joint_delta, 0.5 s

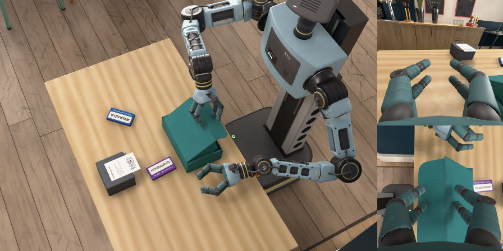R joints 80 21 -69 97 86 -78 73, 463 72 169, 8 50 -86, 100 -1 9, 53, tips 19 -34 131, 19 34 131, -19 34 131, -19 -34 131. L joints 0 54 -15 118 -1 -24 147, 584 272 111, 96 -20 -17, -20 -98 6, 35, tips 18 26 131, 19 -26 131, -19 -26 131, -19 26 131. Torso joints 616. Base. Camera 947 764 1567, -25 -43 -87, -89 45 4

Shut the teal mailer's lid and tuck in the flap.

R499501500500500501497501t500500500i500500500m500500500r500500500 L830519284441848201309501i500500500m500500500r500500500 B500500500
